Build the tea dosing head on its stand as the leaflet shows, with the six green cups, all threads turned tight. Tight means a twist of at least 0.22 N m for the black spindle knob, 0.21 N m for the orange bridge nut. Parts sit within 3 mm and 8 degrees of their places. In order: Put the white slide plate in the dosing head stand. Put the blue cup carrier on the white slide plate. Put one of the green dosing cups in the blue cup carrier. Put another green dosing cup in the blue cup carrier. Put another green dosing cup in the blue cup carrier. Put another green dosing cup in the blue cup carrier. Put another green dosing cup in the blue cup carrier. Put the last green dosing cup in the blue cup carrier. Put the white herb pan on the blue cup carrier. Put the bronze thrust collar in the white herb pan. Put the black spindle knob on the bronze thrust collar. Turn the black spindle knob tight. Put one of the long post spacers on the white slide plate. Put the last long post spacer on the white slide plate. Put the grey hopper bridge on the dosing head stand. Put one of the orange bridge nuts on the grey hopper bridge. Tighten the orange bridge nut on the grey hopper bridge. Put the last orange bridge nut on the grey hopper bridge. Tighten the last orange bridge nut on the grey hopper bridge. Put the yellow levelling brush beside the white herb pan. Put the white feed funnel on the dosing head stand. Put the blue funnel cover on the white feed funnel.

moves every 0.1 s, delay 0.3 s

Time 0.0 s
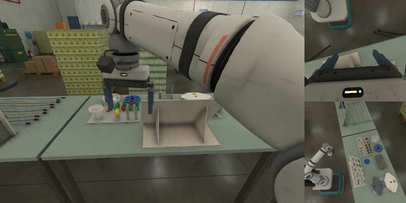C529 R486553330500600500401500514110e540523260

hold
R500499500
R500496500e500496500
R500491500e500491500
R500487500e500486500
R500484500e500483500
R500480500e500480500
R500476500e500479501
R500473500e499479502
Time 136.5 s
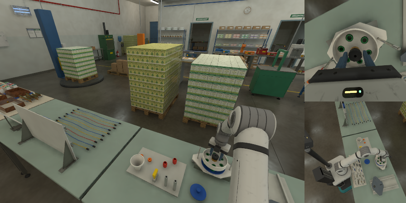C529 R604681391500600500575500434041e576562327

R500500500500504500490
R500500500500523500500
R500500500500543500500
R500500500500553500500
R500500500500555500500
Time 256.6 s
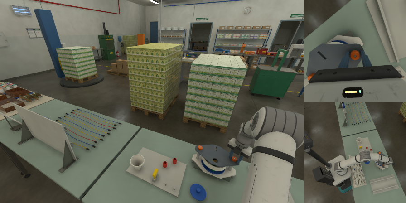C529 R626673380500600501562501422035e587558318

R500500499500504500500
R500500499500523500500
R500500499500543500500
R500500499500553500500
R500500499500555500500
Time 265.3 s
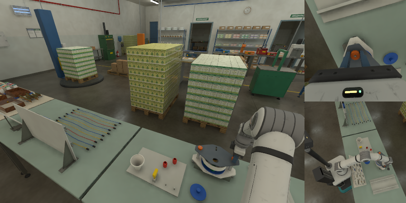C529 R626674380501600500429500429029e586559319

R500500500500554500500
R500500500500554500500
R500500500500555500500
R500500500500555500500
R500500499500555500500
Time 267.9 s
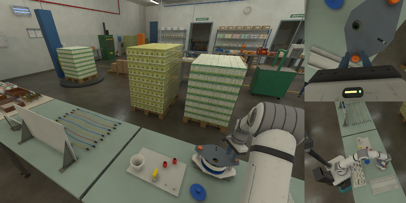C529 R615665379500600500483500598032e579551315

R445507496500486500500
R445508496500487500500
R445509496500487501500
R445508497500487501500
R445508497500487500500
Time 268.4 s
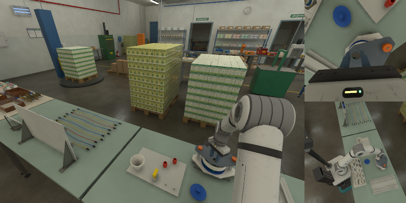C529 R587669377501600500456500590030e565546315

R445508496500487500500
R445509496500487501500
R445509496500487501500
R445508496500487501500
R445508496500487500500
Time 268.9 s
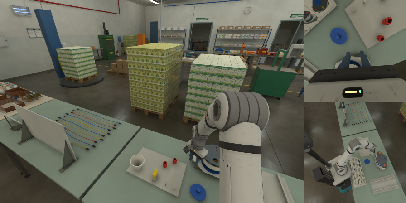C529 R557674375501600500435500576030e551544316

R445508497500487500500
R446509497500486501500
R451508497500485501500
R456508497500484501500
R459512497500488501500
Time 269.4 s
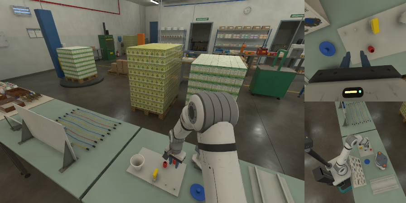C529 R528678373501600500418501558030e535546318

R462517498500494500500
R474517499
R487515499
R497509499
hold
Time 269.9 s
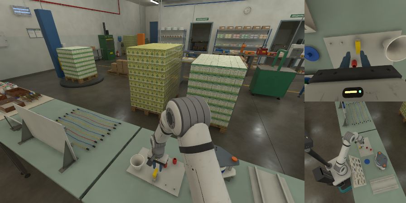C529 R508685371501600500410501543030e525550320

hold
hold
hold
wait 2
R500504500
R500509500
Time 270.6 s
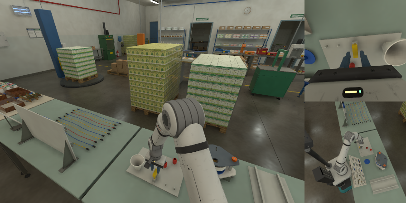C529 R506688371500600500410500543030e522553322

R500513500
R500513500
R500511500
R500508499
R500504500
hold
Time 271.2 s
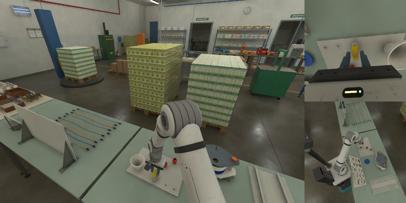C529 R506693371500600500410500543030e521556326

hold
R500499500500500500470
hold
hold
hold
hold
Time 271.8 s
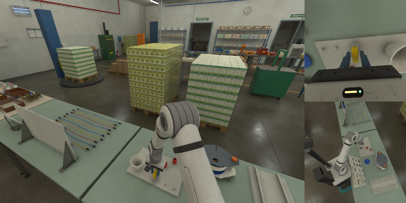C529 R506695371500600500410500543028e521557326

hold
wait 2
R500494499
R501486500
R506474501
R513465503
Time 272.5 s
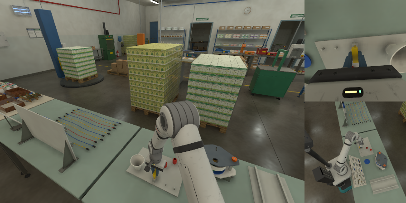C529 R506695371500600500410500543017e521557326

R526463507
R537467511
R544473513
R547477514
R549479514
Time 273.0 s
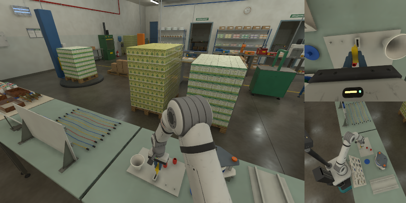C529 R512681373500600500410500543017e527548319

R549480515
R549481515
R549481515
R549481514
R549481514
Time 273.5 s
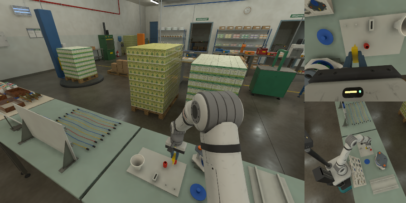C529 R537668380500600500410500543017e541544316

R549481514
R549481514
R549481515
R549481515
R549481514
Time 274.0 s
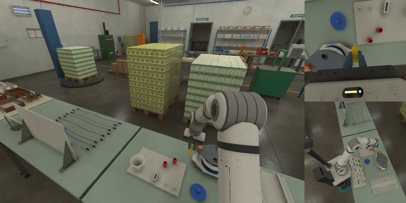C529 R567657389500600500410500543017e556544315

R549482514
R550488514
R549497515
R540514512
R528528508
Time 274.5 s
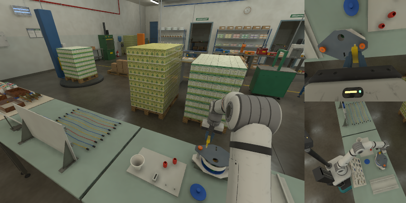C529 R593647398500600500410500543017e568550319

R515527505
R505519502
R501509500
hold
hold
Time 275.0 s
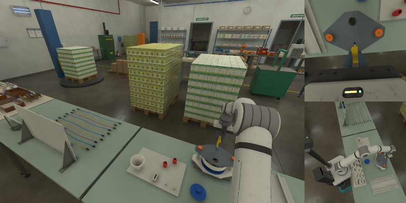C529 R609656403500600500410500543017e575560325

hold
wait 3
R499505499
R499511499
R500513500
R500511500
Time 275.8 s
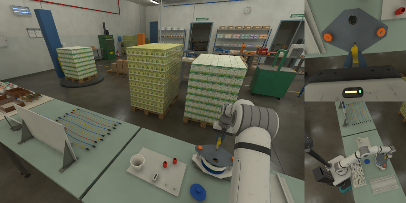C529 R609658403500600500410500543017e576560326

R500514500
R500519500
R500522500
R500521500
R500515500
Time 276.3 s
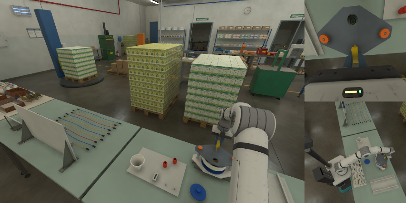C529 R609666403500600500410500543017e577563328

R500510499
hold
R500501500
R500501500
hold
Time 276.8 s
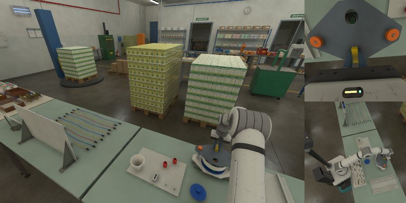C529 R609674403500600500410500543017e578567330

R500501500500500500510
R500502500500500500509
hold
hold
hold
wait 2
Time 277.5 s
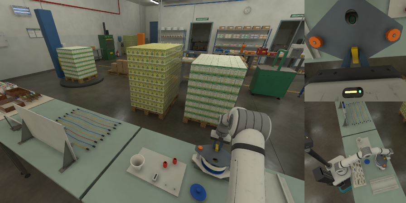C529 R609674403500600500410500543026e578567331

R500493500
R498484500
R491472499
R481465497500500500540
R466471496500500500540
R454483495500500500540
R448496495500500500540
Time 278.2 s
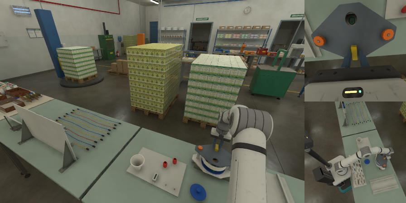C529 R606666402501600500410500543026e574560327

R447503495500500500540
R446508494500500501540
R446509494500500501540
R446509495500500500540
R447509495500500500534
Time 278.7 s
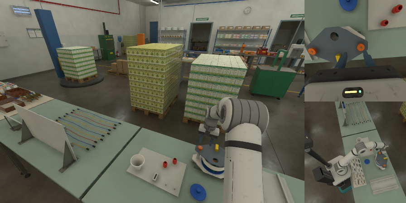C529 R584660400501600500410501543054e563553324

R447510494
R447510494
R446509494
R446509495
R446510495
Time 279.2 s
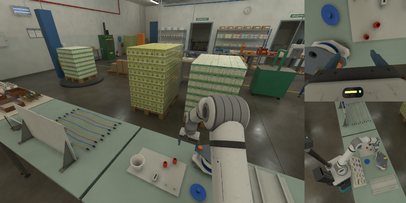C529 R555666396501600500410501543099e549550323

R447510494
R447509494
R447509494
R446509495
R446510495
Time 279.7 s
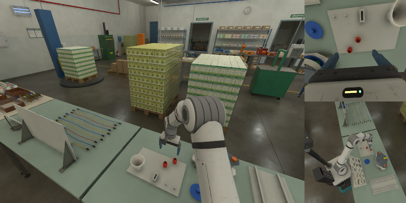C529 R523672393501600500410501543106e532552324

R446510495500500501500
R447509494
R450510495
R456511495
R470512497
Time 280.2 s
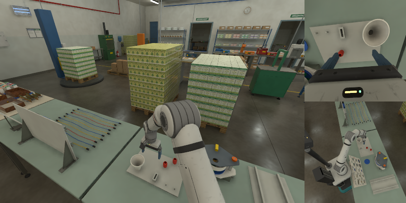C529 R497676390501600500410501543106e519556325

R485511498
R495506499
hold
hold
R500500500
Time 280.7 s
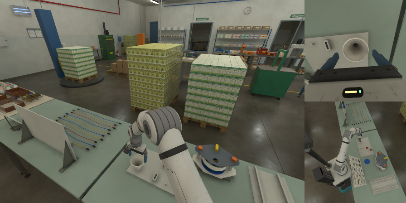C529 R477683388501600500410500543106e508563326

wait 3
R501504500
R501509500
R501514500
R500515500
R500512499
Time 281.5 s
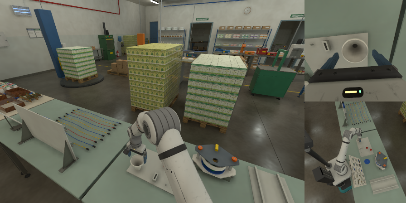C529 R477683388500600500410500543106e508563326

R500508500
R500504500
hold
hold
R500500500500500500460
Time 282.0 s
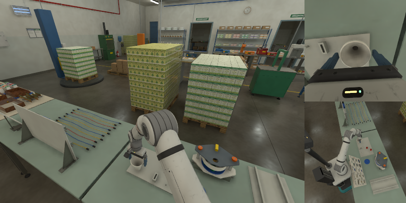C529 R477690388500600500410500543106e507567329

R500500500500500500460
R500500500500500500460
R500499499500500500460
R500499500500500500490
R500499500500500500490
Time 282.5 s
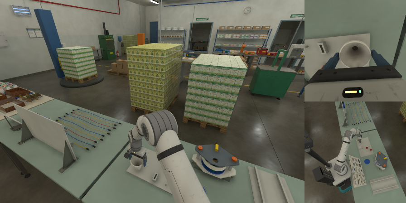C529 R477691388500600500410500543092e507567329

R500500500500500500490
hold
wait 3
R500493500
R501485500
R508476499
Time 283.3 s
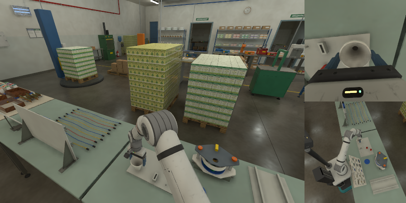C529 R477691388500600500410500543091e507567329

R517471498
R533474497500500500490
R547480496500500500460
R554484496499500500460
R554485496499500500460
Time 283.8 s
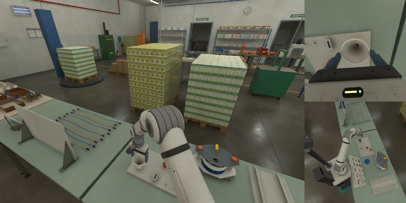C529 R485679387500600501410500543092e513558324

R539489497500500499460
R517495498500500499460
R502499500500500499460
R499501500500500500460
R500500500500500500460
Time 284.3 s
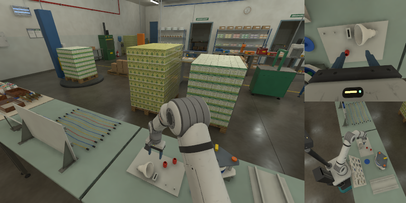C529 R506673386500600501410500543059e524551321

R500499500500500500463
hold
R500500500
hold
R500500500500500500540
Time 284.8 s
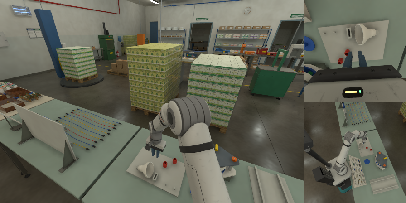C529 R506673386500600500410500543014e525551321

R499500499500501501540
R499501499499503502540
R498503498498507505540
R497504497497510508540
R496505496497512510540
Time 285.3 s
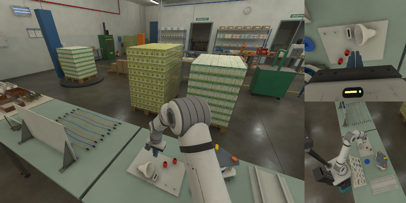C529 R506673386499600500411499545012e525551321

R495506496497514511540
R495506496496514511540
R495505497496514511540
R495505497496514511540
R495505497496515512540
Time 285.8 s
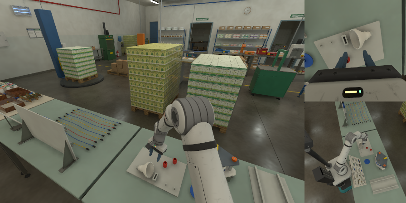C529 R504675384482598496423488562052e528552323

R495505497496515512500
R496505497496514511500
R496505497496514511500
R495504497496514512500
R495504497496514512500
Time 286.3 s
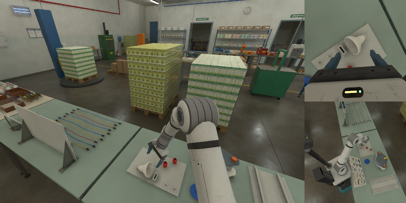C529 R501679382459591497448480583102e534554326

R496505498497514511500
R496505498497515511500
R496504498496514511500
R496504498496514511500
R496504499496514511500
